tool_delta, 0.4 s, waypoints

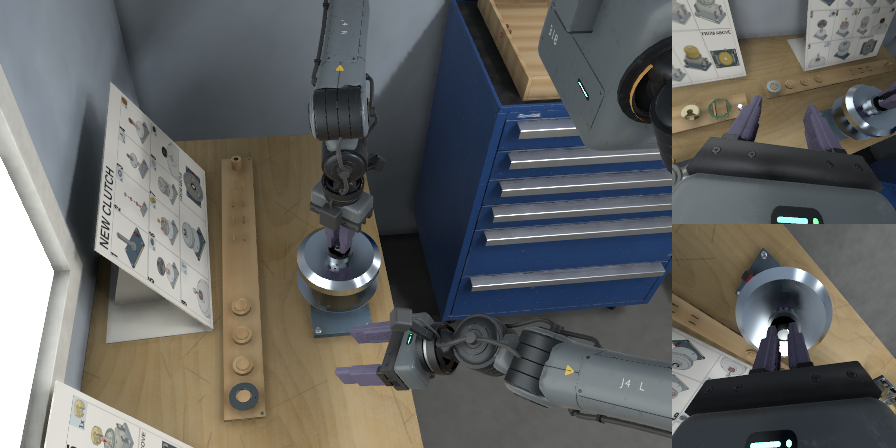R 34 916 767, 0 100 0, 85 0 -52, 16. L 53 858 503, -78 57 25, 31 0 95, 60. Base. Camera 1073, 2 75 66, 100 -3 0

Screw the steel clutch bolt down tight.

R500499499500500598494 L500501501500500499500 B500500500
